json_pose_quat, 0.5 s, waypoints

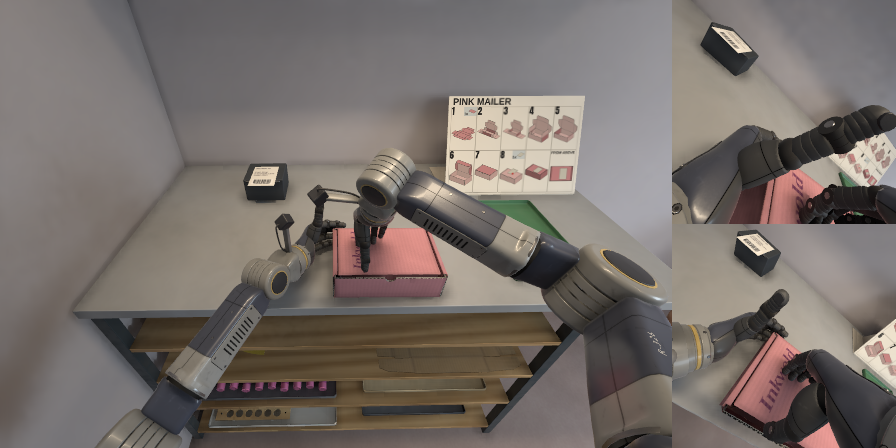R 575 -71 941, -16 0 -99, 99 -2 -16, 71, tips 14 4 125, 21 92 126, 4 89 126, -13 94 121, -28 95 107. L 666 -41 916, 30 -94 -17, -93 -33 18, 65, tips 122 -1 31, 21 -81 125, 4 -80 126, -12 -80 122, -28 -85 108. Base. Head -1 38. Camera 120 -2 1384, 78 -2 -62, -3 -100 0
{"right": {"position": [0.575, -0.071, 0.941], "rotation": [0.059, -0.711, -0.698, 0.058], "gripper": 0.071, "thumb": [0.014, 0.004, 0.125], "index": [0.021, 0.092, 0.126], "middle": [0.004, 0.089, 0.126], "ring": [-0.013, 0.094, 0.121], "little": [-0.028, 0.095, 0.107]}, "left": {"position": [0.666, -0.041, 0.916], "rotation": [0.427, 0.656, -0.392, 0.484], "gripper": 0.065, "thumb": [0.122, -0.001, 0.031], "index": [0.021, -0.081, 0.125], "middle": [0.004, -0.080, 0.126], "ring": [-0.012, -0.080, 0.122], "little": [-0.028, -0.085, 0.108]}, "base": [0.000, 0.000, 0.000], "head": [-0.026, 0.671]}

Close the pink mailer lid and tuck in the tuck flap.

{"right": {"position": [0.575, -0.074, 0.950], "rotation": [0.062, -0.710, -0.699, 0.062], "gripper": 0.079, "thumb": [0.015, 0.001, 0.125], "index": [0.021, 0.094, 0.125], "middle": [0.004, 0.094, 0.125], "ring": [-0.013, 0.093, 0.122]}, "left": {"position": [0.675, -0.035, 0.924], "rotation": [0.419, 0.663, -0.380, 0.491], "thumb": [0.122, 0.000, 0.032], "middle": [0.004, -0.080, 0.125], "ring": [-0.012, -0.081, 0.122], "little": [-0.025, -0.078, 0.110]}, "head": [-0.026, 0.672]}
